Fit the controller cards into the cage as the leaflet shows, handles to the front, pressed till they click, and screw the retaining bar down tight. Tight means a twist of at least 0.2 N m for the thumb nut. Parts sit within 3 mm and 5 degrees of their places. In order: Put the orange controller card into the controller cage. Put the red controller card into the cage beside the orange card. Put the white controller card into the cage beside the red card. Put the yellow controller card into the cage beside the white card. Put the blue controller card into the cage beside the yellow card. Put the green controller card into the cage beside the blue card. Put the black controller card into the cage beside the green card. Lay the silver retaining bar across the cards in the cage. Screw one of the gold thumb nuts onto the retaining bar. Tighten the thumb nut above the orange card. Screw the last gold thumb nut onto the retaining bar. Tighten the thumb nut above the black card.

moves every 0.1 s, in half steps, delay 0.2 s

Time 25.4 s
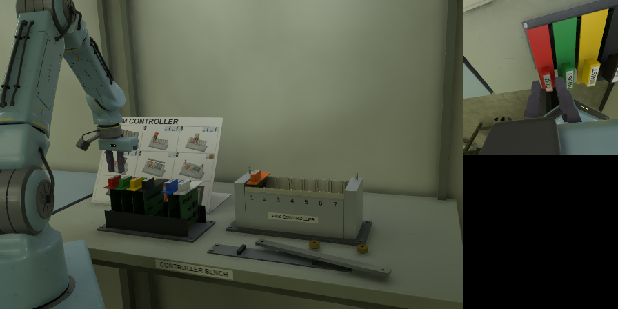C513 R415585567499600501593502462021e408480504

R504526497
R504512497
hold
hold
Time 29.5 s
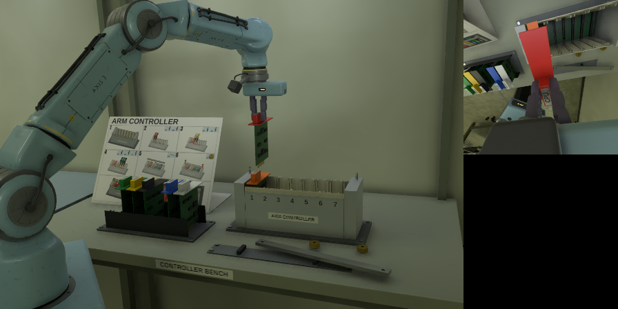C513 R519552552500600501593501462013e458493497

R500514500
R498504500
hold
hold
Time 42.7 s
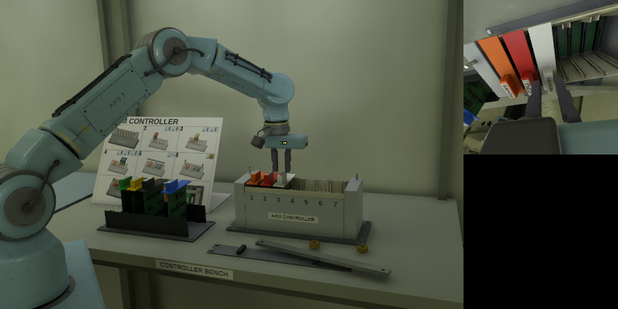C513 R525580548500600501593500462021e463499500

R393500514
R392498512500500502500e433458501
R395500513
R393500514
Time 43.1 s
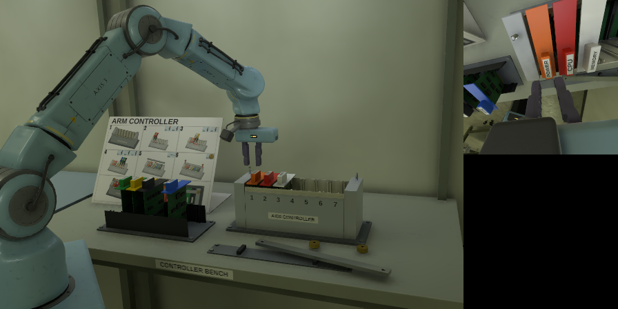C513 R504578551500600501593500462021e449488500

R393500514
R393500514
R395500513
R395500513
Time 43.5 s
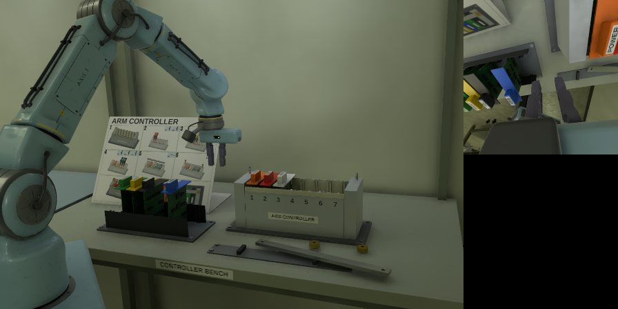C513 R480578554500600501593501462021e436482499

R395498513500500502500
R395500513
R395500513
R399500513
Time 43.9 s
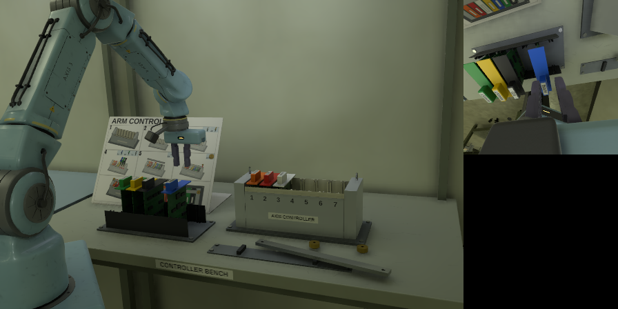C513 R457578557499600501593501462021e424477498

R407500511
R430506508e462498504
R460514505e477504510
R484516503e493506509
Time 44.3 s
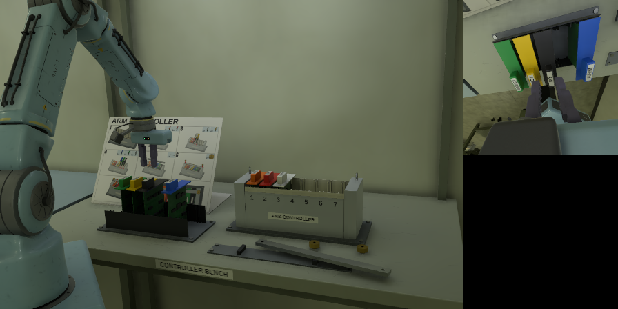C513 R434578560499600501593501462021e414476498

R496510501500500502500e499504504
Re500500502
hold
R500500500
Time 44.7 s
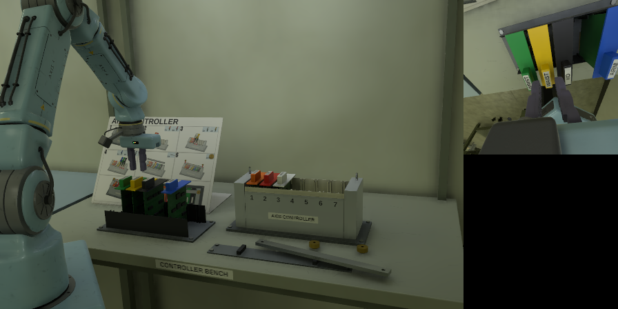C513 R432580560499600501593502462021e413476499

R500506500
R500516500
R500526500
R500536500
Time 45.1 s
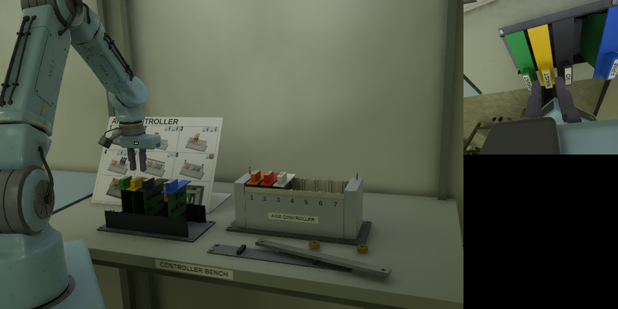C513 R432581560499600501593502462021e413477500

R502536498
R504530497
R504518499
R502508500
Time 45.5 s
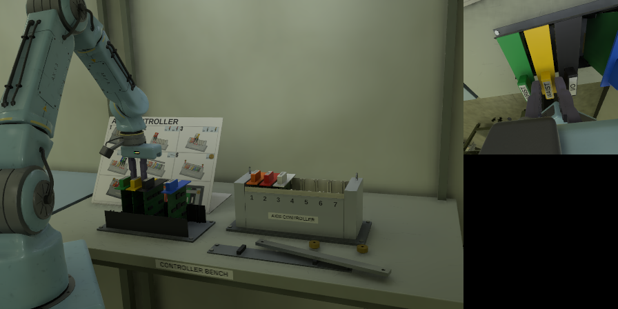C513 R432588560499600501593502462021e414480504

R500502500
hold
R500500500500500498479
hold
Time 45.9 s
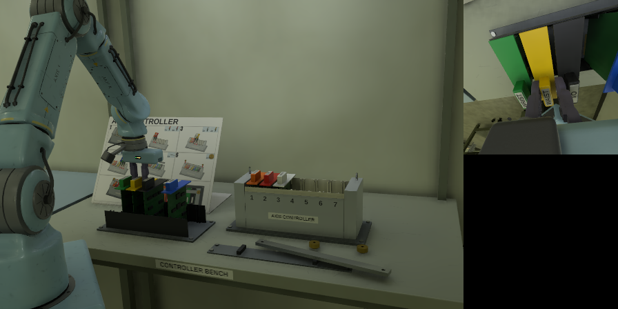C513 R433590560499600501593502462021e415480504

hold
hold
hold
hold
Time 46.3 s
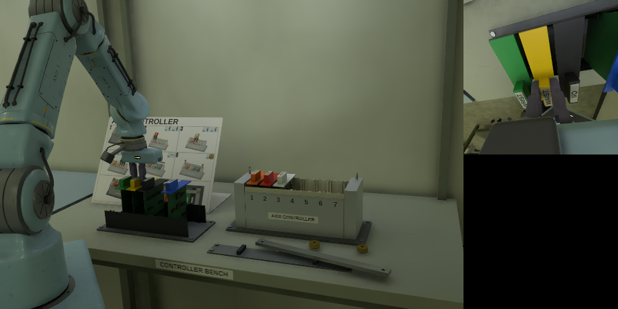C513 R433590560499600501593501462013e414480504

R500494500
R498482500
R498462500
R498444500498500498500
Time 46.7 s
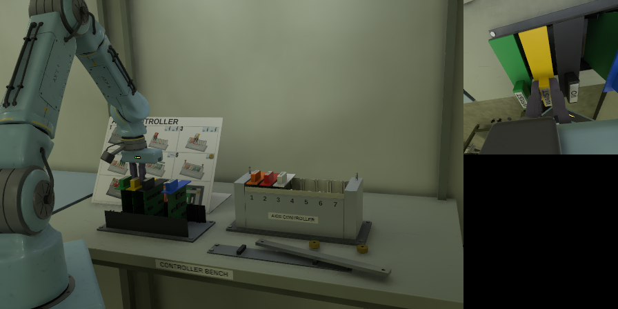C513 R433589560499600501593501462013e414480504

R500424500
R500408500
R500398498
R500396500
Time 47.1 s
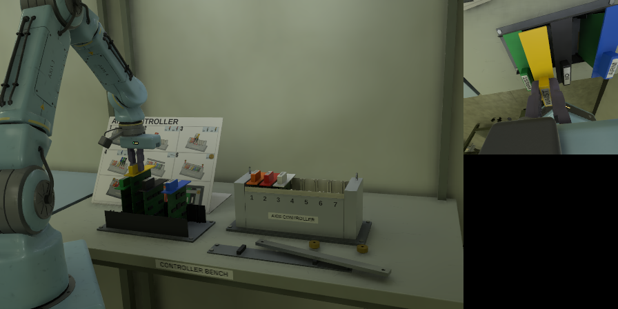C513 R432575560500600500593500462013e412474496

R516406497
R545424492
R575452489
R595478488
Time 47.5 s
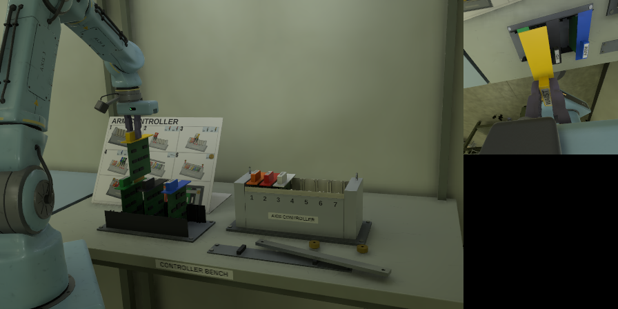C513 R435554560500600500593500462013e413469487

R603494487
R607498484
R607500484
R605498485e539518514
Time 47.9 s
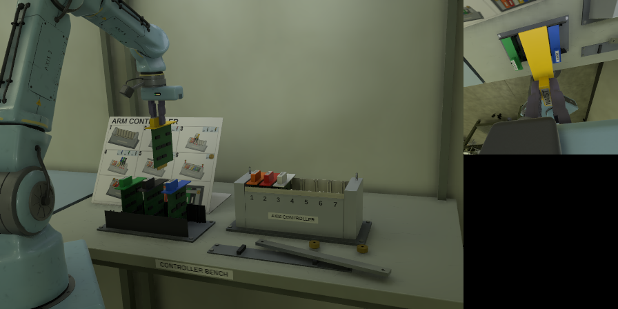C513 R456549557500600500593500462013e422470488

R605498485
R605498485
R607498484
R607498484
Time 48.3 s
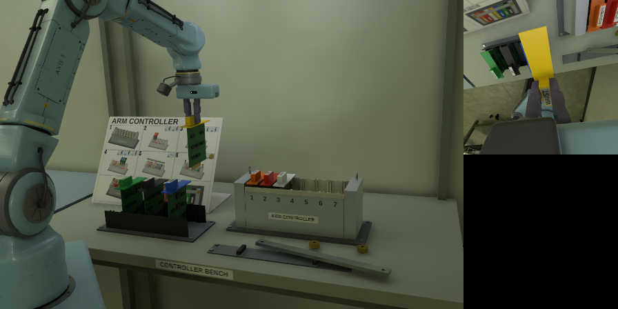C513 R479549553500600500593500462013e432475491

R603498485
R605498485
R607498484
R607496484
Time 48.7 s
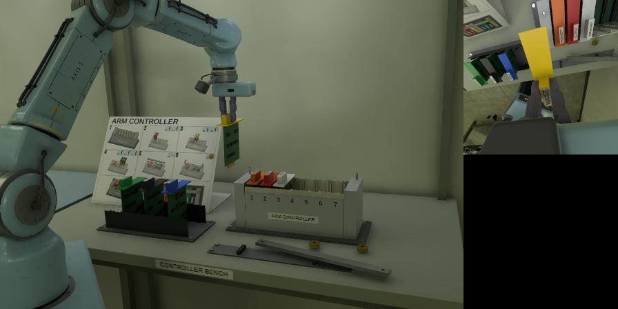C513 R502548550500600500593500463013e446482494

R605498485
R603500485
R591514487
R569536490
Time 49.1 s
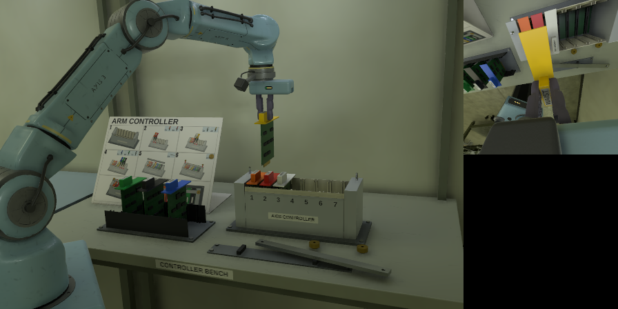C513 R525548546499600500593501463013e462495496

R540546495
R516538499502500498500
R502524500
hold
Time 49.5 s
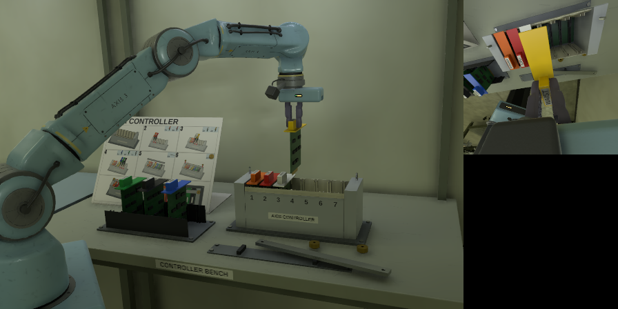C513 R538556544499600500593501463013e471504497

hold
hold
hold
R500510500
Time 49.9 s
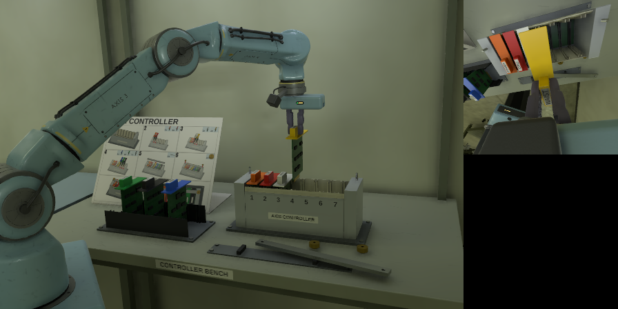C513 R538558544500600501593500463013e470504497

R500520500500500502500
R500528500
R502534500
R500546502
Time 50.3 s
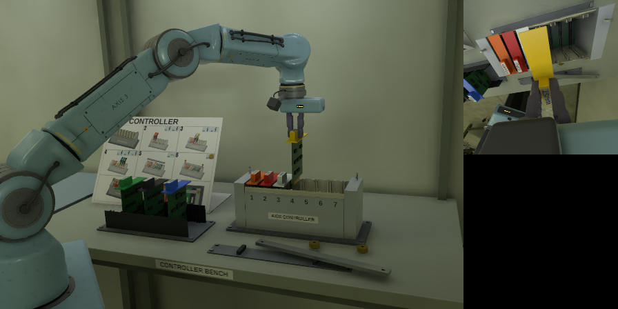C513 R538562544499600501593501462013e471505497

R500558502
R500572500
R500580500e503520516
R500574500e503522516
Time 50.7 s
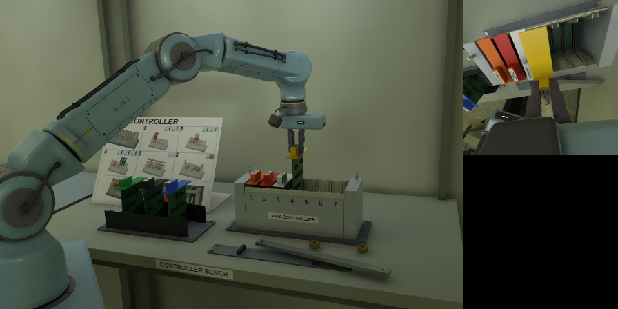C513 R538574544499600501593501462013e472507498

R500560500e506518509
R500550500
R500540500
R500530500
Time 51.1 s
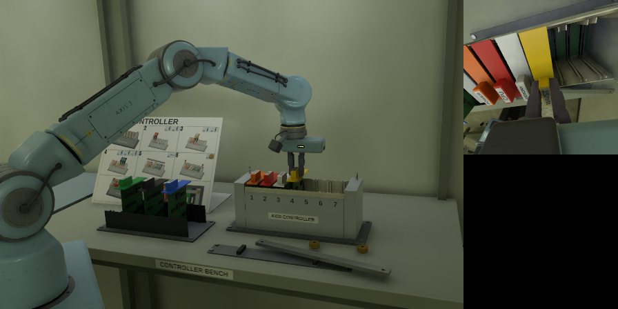C513 R538587544500600501593501462013e473511501

R502530500
R502526500
hold
hold
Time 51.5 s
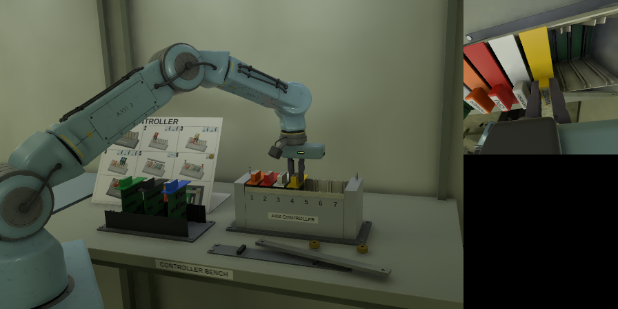C513 R538589544500600501593500462013e473512501

R502518500
R502510500
R500502500
R500496500
R500494500
hold
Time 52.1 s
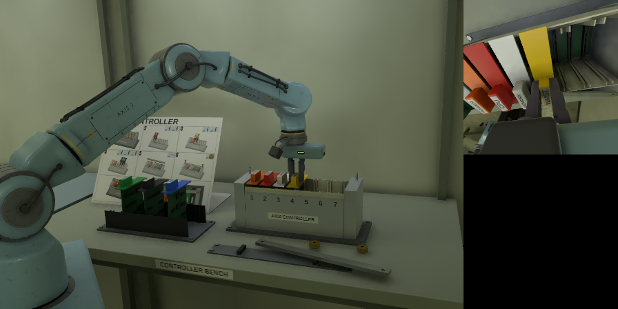C513 R538589544500600501593500462013e473511501

hold
R500494500500500500510
R500494500500500500508
hold
hold
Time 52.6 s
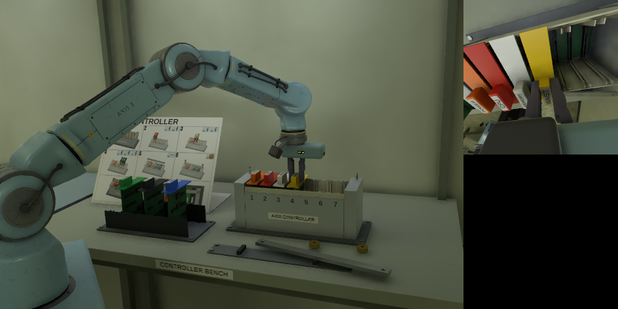C513 R538588545500600501593500463023e473511501

R500496500
R498486500
R490468502
R478450502
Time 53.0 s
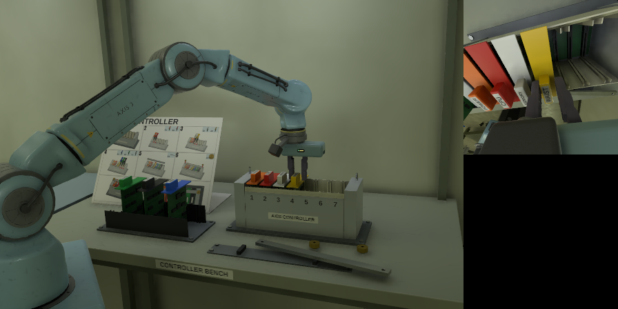C513 R538586545500600501593501462021e472510501

R454454504
R424476505502500500500
R402494508
R396500507502500500500
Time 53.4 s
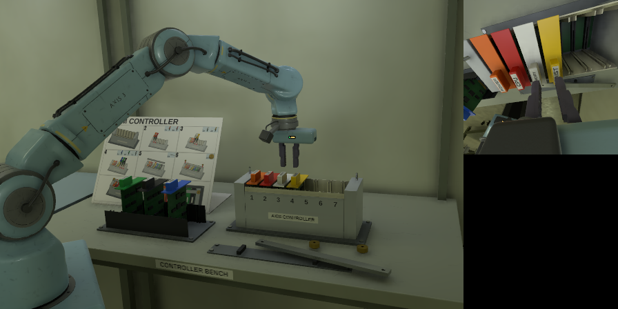C513 R528578545500600502593501462021e464500499

R398500507504500499500
R398500507
R398500507502500500500
R398500509502500500500
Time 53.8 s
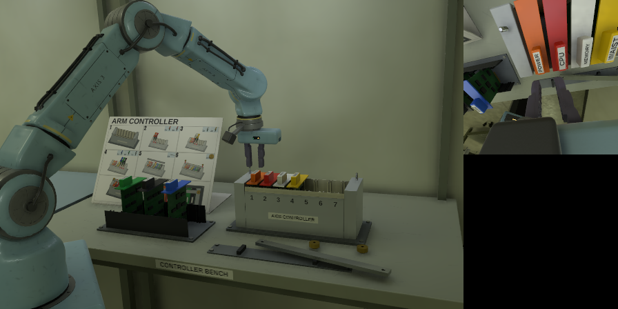C513 R505578547501600504593501462021e450487498

R398500507504500499500e436466492
R398500507
R398500507502500500500
R400500507502498500500
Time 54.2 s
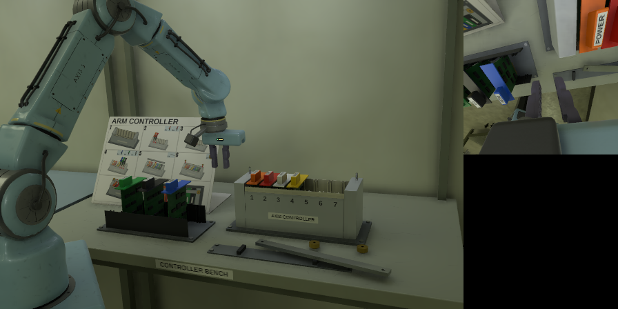C513 R483578549502600506592501462021e436479496

R406500506502498500500
R414500506502500500500
R434504505502500500500
R462514502
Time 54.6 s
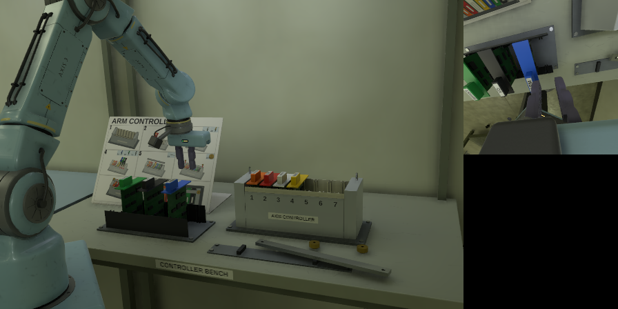C513 R462578550502600508593501462021e425474493

R486516500
hold
hold
R500500500
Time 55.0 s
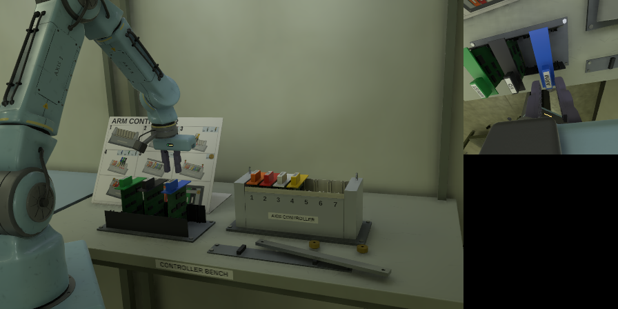C513 R457580550503600508593501462021e423474493

hold
R500506500
R500518500
R500528502
R502536500
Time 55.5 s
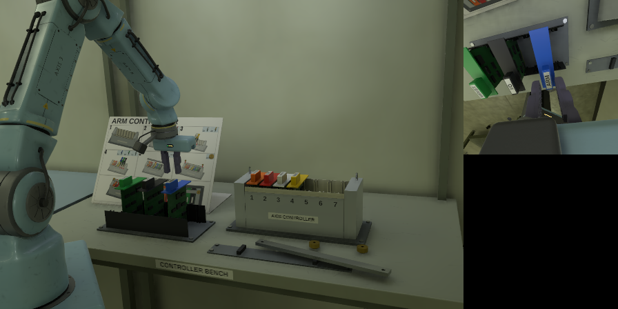C513 R457582550502600508593501462021e424475494

R502538500
R504532499
R504518499
R502508498
